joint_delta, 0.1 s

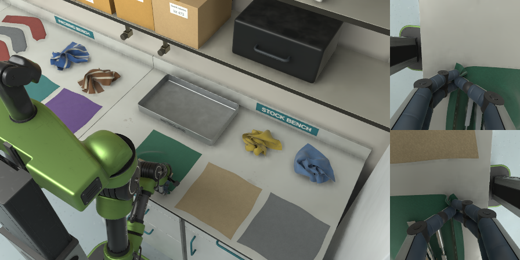R joints -19 -25 131 -13 -69 -160, 352 -150 17, -1 0 -100, -100 0 1, 0, tips 0 -7 145, 12 3 147, -12 3 147. L joints -36 -18 127 -22 -76 -145, 351 69 17, -2 0 -100, 100 0 -2, 0, tips 0 8 145, 12 -1 146, -12 -1 147. Torso joints 696. Base. Camera -282 -729 1437, 53 35 -77, 54 -84 -1

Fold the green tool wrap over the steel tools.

R504508492502500496500t500525485i500479489m500480488 L506505492502504495501t500475486i500518489m500521488 B500500500
